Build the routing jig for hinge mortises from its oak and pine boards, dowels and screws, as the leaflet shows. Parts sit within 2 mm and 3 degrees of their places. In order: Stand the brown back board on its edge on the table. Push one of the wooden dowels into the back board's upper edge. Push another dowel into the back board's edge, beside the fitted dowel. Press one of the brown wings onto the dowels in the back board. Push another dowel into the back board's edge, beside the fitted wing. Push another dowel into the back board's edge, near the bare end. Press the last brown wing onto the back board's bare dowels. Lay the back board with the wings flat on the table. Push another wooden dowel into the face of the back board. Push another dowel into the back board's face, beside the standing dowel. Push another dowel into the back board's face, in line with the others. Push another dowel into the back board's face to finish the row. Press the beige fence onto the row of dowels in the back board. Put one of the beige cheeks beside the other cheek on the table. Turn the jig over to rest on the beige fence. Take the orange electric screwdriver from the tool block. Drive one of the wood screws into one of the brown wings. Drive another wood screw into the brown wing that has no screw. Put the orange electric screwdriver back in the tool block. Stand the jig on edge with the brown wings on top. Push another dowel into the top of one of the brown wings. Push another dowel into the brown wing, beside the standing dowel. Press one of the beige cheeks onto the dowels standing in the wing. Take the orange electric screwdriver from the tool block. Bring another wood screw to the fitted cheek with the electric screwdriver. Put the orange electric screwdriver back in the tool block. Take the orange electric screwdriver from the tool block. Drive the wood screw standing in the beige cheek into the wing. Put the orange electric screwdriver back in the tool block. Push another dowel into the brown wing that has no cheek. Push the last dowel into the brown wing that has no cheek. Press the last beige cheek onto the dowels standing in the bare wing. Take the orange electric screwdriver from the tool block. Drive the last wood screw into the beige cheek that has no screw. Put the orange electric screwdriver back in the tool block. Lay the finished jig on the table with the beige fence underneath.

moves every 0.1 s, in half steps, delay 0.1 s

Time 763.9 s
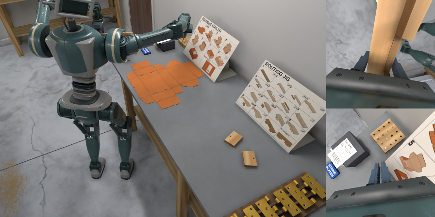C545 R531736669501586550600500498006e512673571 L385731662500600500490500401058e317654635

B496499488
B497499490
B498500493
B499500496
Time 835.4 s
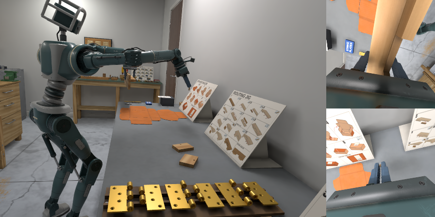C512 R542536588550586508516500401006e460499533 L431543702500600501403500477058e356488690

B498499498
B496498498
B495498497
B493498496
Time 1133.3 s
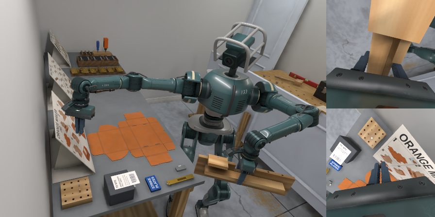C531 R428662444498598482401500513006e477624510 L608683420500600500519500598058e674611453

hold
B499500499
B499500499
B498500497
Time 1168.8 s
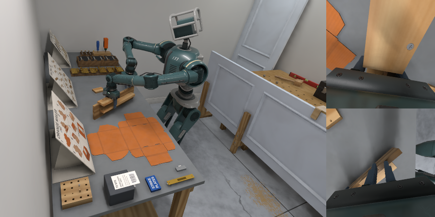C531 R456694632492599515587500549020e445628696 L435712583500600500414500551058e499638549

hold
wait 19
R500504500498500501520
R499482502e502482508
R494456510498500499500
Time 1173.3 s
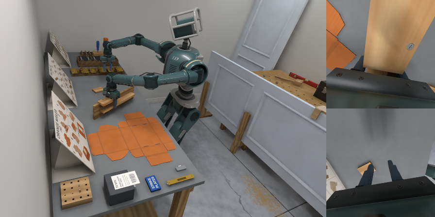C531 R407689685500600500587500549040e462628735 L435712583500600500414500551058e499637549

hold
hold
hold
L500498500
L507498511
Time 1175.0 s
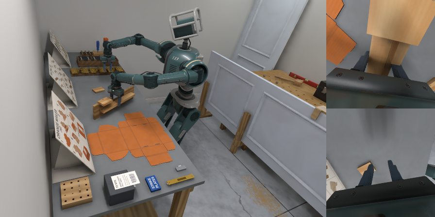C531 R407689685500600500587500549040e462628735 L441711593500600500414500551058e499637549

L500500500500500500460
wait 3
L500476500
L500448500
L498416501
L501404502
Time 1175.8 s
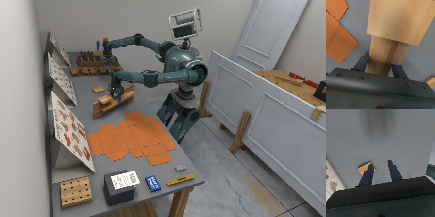C531 R406689685500600500587500549040e462628735 L441705593501600500414501551058e499634549

L501406502
L500414500
L500428500e504458499
L500446500
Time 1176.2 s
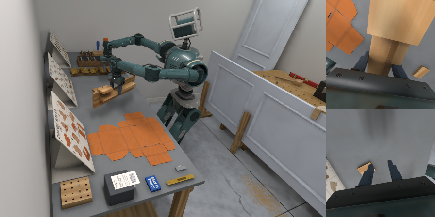C531 R407689685500600500587500549040e462628735 L441687593501600500414501551058e500625547

L500470500
hold
L500496500
hold
hold
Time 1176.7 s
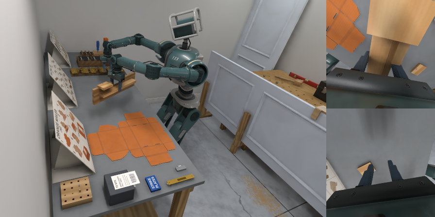C531 R407689685500600500587500549040e462628735 L441682593501600500414501551058e500621547

hold
B499501501
B499503503
B498504505
B498506507
B497507508
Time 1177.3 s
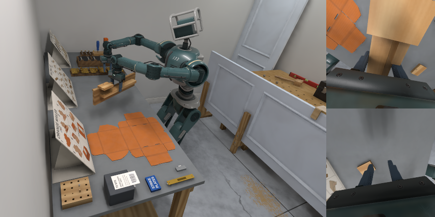C531 R407689683500600500587500550040e462628734 L442682591501600500414501551058e502621546

B496508510
B496508510
B496509511
B496510511
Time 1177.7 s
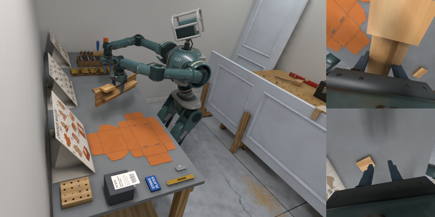C531 R409689677500600500585500552040e462628729 L446682586501600500412501548058e507621542

B496510512
B496509511
B496509511
B496508510
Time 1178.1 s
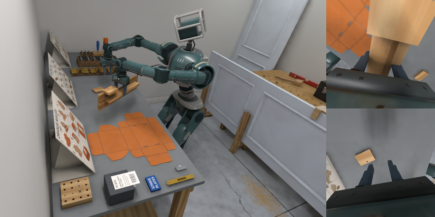C531 R411689669500600500584500555040e463628723 L451682579501600500411501545058e513621538

B496508509
B497507508
B498505506
B499504505
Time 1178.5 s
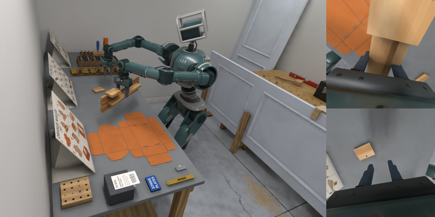C531 R413689662500600500582500557040e463628718 L456682574501600500410501543058e519621534

hold
B499501501
B499501501
B499502503
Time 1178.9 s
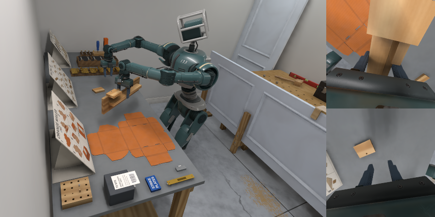C531 R413689660500600500582500558040e463628716 L457682572501600500409501542058e521621533

B499504504
B498505506
B497506507
B496507509
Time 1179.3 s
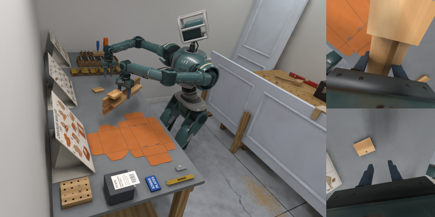C531 R414689658500600500581500559040e463628714 L459682570501600500409501541058e523621532

B496509510
B496509511
B496510511
B496510511
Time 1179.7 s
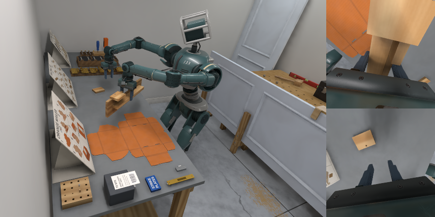C531 R417689651500600500579500561040e464628709 L464682565501600500408501538058e529621528

B496510511
B496509511
B496508511
B496508510
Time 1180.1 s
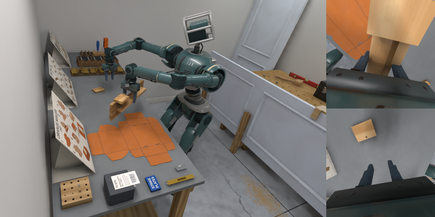C531 R420689644500600500577500563040e465628703 L470682559501600500406501535058e536621524

B497507508
B497506507
B498504505
B499503504
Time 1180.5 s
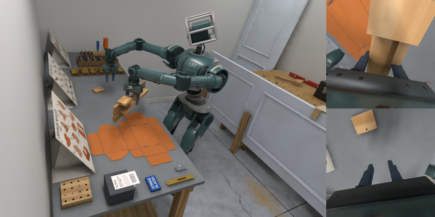C531 R422689638500600500576500565040e466628698 L474682554501600500406501533058e541621522

hold
hold
B499502502
B498503504
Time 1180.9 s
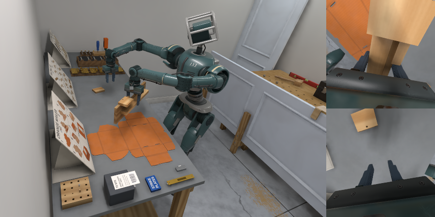C531 R422689636500600500575500566040e466628697 L475682553501600500405501532058e543621521

B498505506
B498506507
B497507508
B496508509
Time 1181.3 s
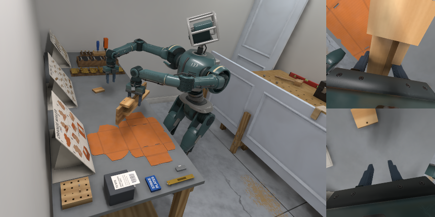C531 R424689634500600500574500567040e467628694 L478682551501600500405501531058e546621520

B496509510
B496509511
B496509511
B495510512
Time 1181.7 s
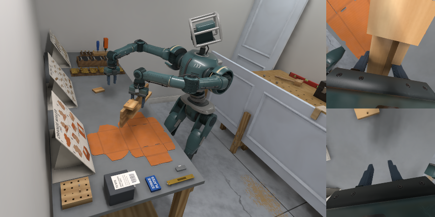C531 R427689627500600500572500569040e468628689 L484682546501600500404501528058e552621517

B496510511
B496509511
B496508510
B497507509
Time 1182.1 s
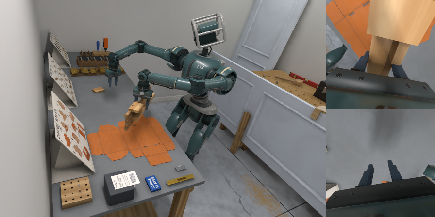C531 R431689620500600500570500571040e470628683 L490682541501600500403501525058e560621514

B497506507
B498505506
B498504504
B499502503
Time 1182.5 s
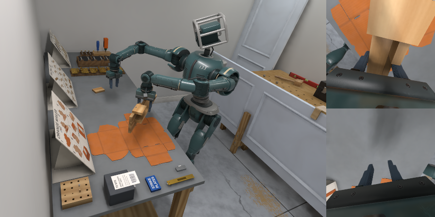C531 R434689615500600500568500573040e471628679 L495682537501600500403501523058e565621512

hold
B500501501
B499503502
B498504505
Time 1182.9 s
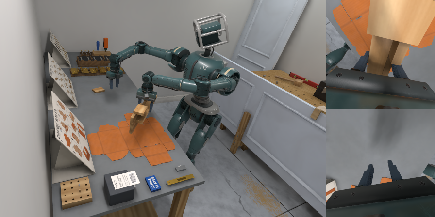C531 R434689614500600500568500574040e472628678 L496682537501600500402501522058e566621512

B498505507
B497507508
B497508509
B496509510
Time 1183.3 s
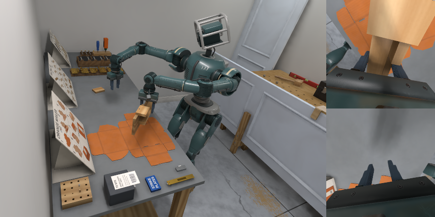C531 R436689610500600500566500575040e473628675 L499682534501600500402501520058e570621510

B496509511
B496509511
B496509511
B496510511
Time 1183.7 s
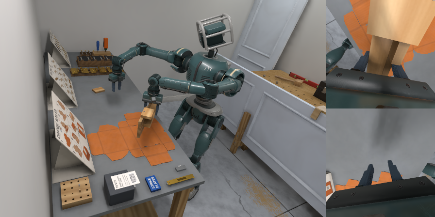C531 R441689603500600500564500577040e475628670 L506682529501600500402501517058e577621508

B496510511
B496509510
B496507509
B497506508
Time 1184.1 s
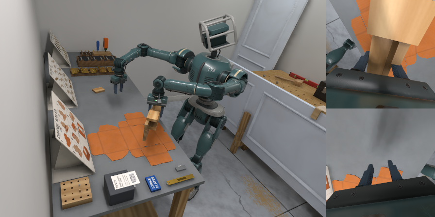C531 R445689597500600500562500579040e477628664 L512682525501600500401501514058e585621506

B498505507
B498504505
B499503503
hold
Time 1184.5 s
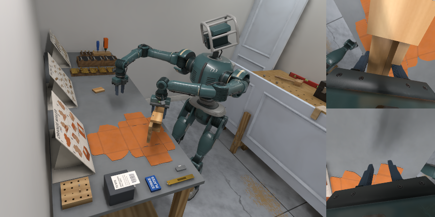C531 R448689593500600500560500580040e478628661 L516682523501600500401501512058e589621505

B500501501
B499502502
B498504504
B497505506
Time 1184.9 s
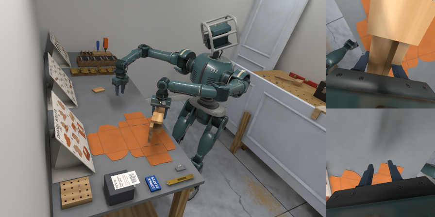C531 R448689592500600500560500580040e479628660 L517682522501600500401501512058e590621504

B497506508
B497507509
B497508510
B496509510
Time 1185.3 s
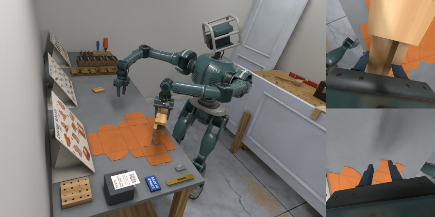C531 R452689588500600500558500582040e480628657 L522682519501600500400501510058e595621503

B496510511
B496510511
B496509512
B495509511
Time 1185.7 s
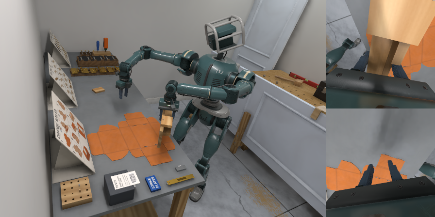C531 R457689582500600500555500583040e483628652 L529682515501600500400501506058e603621502

B496509510
B496508509
B497507509
B497506508
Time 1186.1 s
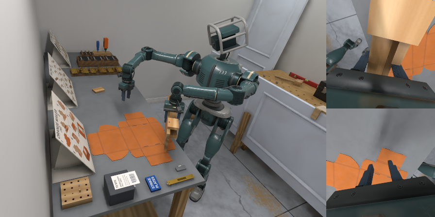C531 R462689576500600500553500585040e486628647 L536682512501600500400501503058e610621501

B498505506
B499503504
B499502502
hold
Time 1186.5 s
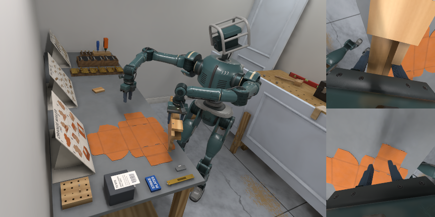C531 R464689573500600500551500586040e487628644 L540682510501600500400501501058e614621500

B499502501
B499503504
B498505506
B497506508
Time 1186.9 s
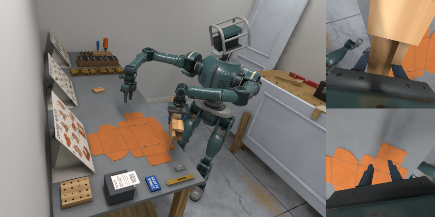C531 R465689572500600500551500586040e488628643 L541682509501600500400501501058e616621500

B497508509
B496509510
B496510511
B496509511
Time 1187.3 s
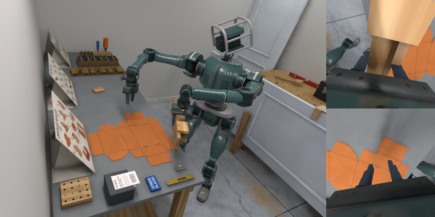C531 R470689567500600500548500587040e490628639 L547682507501600500400501498058e622621499

B496509511
B496508510
B496508509
B497507508
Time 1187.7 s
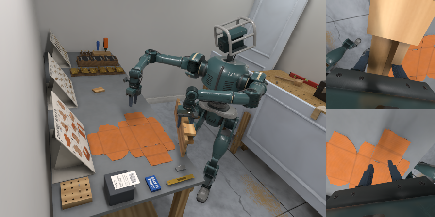C531 R475689561500600500546500589040e494628634 L555682504501600500400501495058e629621499

B498505507
B499503504
hold
B500501501
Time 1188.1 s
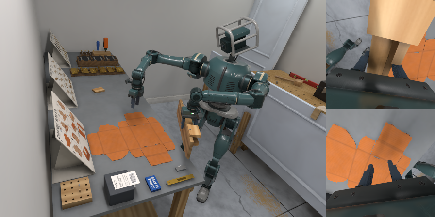C531 R479689558500600500544500590040e496628631 L559682502501600500400501493058e634621498

B501500502
B503500504
B505500505
B506500506
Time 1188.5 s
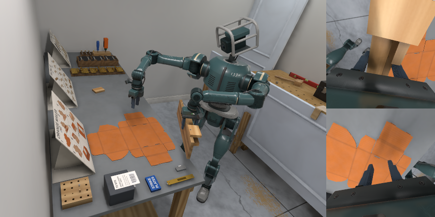C531 R479689557500600500543500590040e495628630 L560682501501600500400501493058e634621498

B507500508
B508500509
B509500510
B509500511
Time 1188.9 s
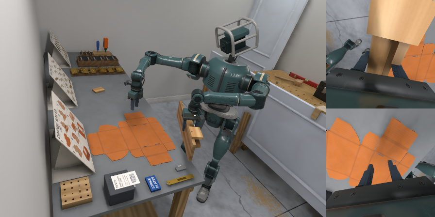C531 R478689551500600500541500591040e493628624 L561682497501600500400501490058e635621495

B510500511
B511500512
B511500512
B510500512
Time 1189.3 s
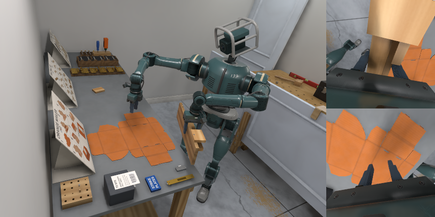C531 R478689544500600500539500592040e491628616 L562682492501600500401501488058e637621492

B510500511
B510500511
B509500510
B508500509
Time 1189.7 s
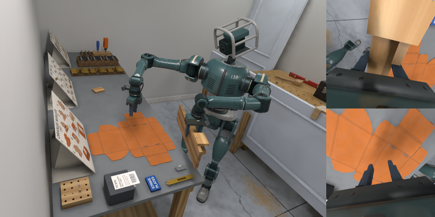C531 R478689534500600500535500594040e488628608 L564682485501600500401501484058e638621489

B507500508
B507500507
B505500506
B504500504
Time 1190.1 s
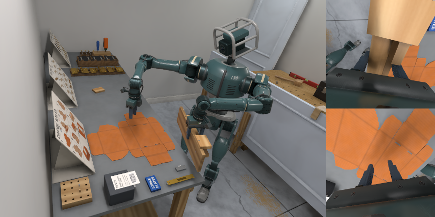C531 R478689527500600500533500594040e487628602 L565682481501600500402501481058e640621486

hold
B501500501
B501500502
B502500503
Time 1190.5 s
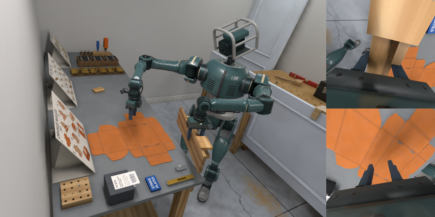C531 R478689525500600500532500595040e486628600 L566682480501600500402501481058e640621485

B504500504
B505500505
B507499507
B508499509
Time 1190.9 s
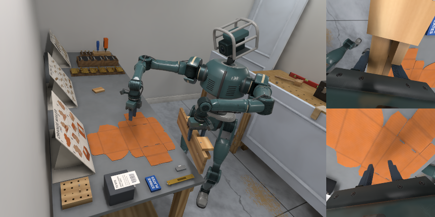C531 R478689522500600500531500595040e485628597 L566682478501600500402501480058e641621484

B509500510
B509500510
B510500511
B510500512
